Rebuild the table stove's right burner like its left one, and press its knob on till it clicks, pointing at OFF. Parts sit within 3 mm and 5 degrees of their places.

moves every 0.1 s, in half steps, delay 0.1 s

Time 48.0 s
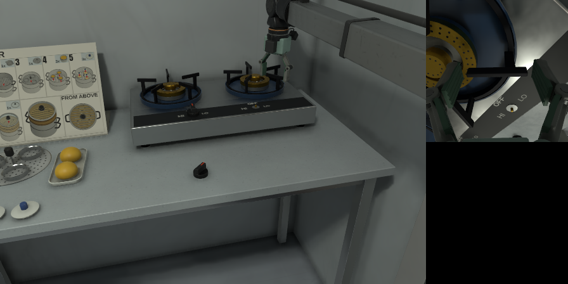C530 R549599527498600502574503433080e558543502

hold
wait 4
R499480502
R498458499500500500460
R490432488500500500460
R482418470500498500460
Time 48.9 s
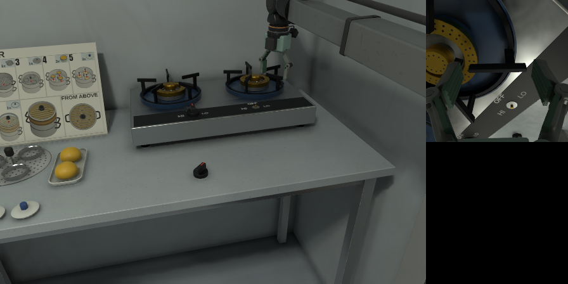C530 R549595527498600502574503433074e558541502

R462426439500498500467
R442448411500496500500
R427480390500496500500
R421506382498494499500
R419524379498494499500
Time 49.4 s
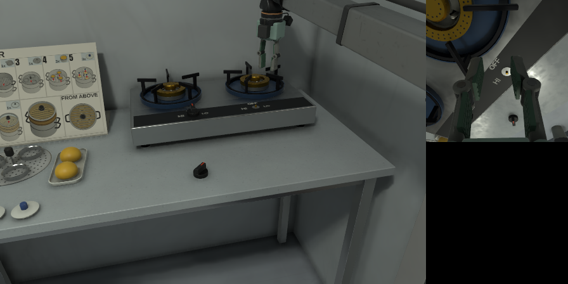C530 R541584515498600502575503434032e551531491

R420532377498494499500
R418536376498494499500
R418538376498494499500
R418538376500494500500
R420540377500494500500
